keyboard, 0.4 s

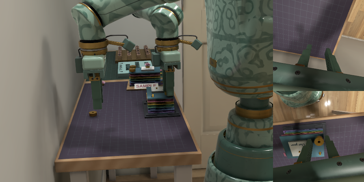R 79 329 1052, 0 100 0, 16 0 -99, 33. L -108 294 870, 0 100 1, 3 1 -100, 36. Base. Camera 406, -1 30 95, 100 5 0

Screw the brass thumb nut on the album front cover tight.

R> q48
